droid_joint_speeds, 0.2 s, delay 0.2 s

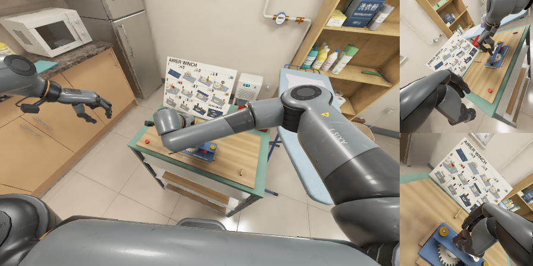R joints 85 21 -93 105 47 -94 120, 502 100 127, 3 -8 -100, 97 -25 5, 28, tips 17 24 124, 25 66 125, 6 70 125, -13 42 58. L joints 77 119 -85 116 132 -49 -47, 462 424 236, 0 1 -100, -70 72 0, 36, tips 17 -21 124, 26 -73 125, 6 -73 124, -13 -40 67. Torso joints 725. Camera 125 6 612, 61 5 -79, 8 -100 0

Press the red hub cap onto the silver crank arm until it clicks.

[0.00, 0.00, 0.00, 0.00, 0.00, 0.00, 0.00, 0.60, 0.000, 0.006, 0.000, -0.002, -0.005, -0.001, 0.000, -0.009, -0.005, 0.001, 0.001, 0.007, 0.00, 0.00, 0.00, 0.00, 0.00, 0.00, 0.00, 0.63, 0.000, 0.000, 0.000, 0.000, 0.000, 0.000, 0.000, 0.000, 0.000, 0.000, 0.000, 0.000, 0.000]
